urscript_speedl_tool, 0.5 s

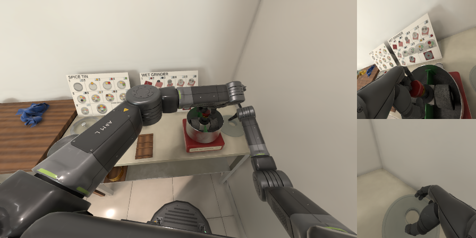R 378 572 545, -19 89 42, 92 1 40, 76, tips 15 1 125, 24 92 126, 6 92 126, -10 40 66, -22 39 60. L 143 444 447, 0 100 0, 59 0 -81, 29, tips 16 -16 107, 16 -78 108, 6 -43 74, -10 -40 66, -22 -39 59. Base. Head 7 47. Camera 660, 0 73 68, 100 0 0

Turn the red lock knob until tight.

speedl(in_tool([0.000, 0.000, 0.000, 0.00, 0.00, 0.00]), a=5) # right
rq_move(54) # right
set_thumb([0.000, 0.000, 0.000]) # right
set_index([0.000, 0.000, 0.000]) # right
set_middle([0.000, 0.000, 0.000]) # right
set_ring([0.000, 0.000, 0.000]) # right
set_little([0.000, 0.000, 0.000]) # right
speedl(in_tool([-0.001, -0.002, 0.000, 0.00, 0.00, 0.44]), a=5) # left
rq_move(194) # left
set_thumb([0.002, -0.010, -0.001]) # left
set_index([0.000, 0.012, -0.001]) # left
set_middle([0.000, 0.000, 0.000]) # left
set_ring([0.000, 0.000, 0.000]) # left
set_little([0.000, 0.000, 0.000]) # left
set_base([0.000, 0.000, 0.000])
set_head([0.00, 0.00])
